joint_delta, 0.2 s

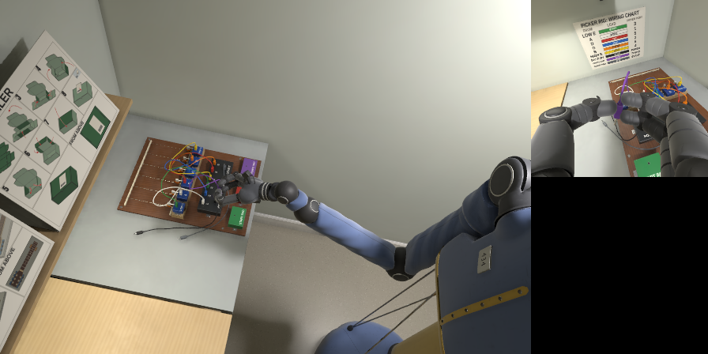R joints 6 -1 5 113 8 -58 97, 866 -323 278, 87 -14 -48, -26 -94 -21, 4, tips 0 -15 159, 15 11 160, -15 12 160. Torso joints 935. Base. Camera 726 441 1557, -1 -56 -83, -98 -16 12

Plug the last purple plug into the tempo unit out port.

R467550543505389616512496t500505497i500496498m500495498 B500500500
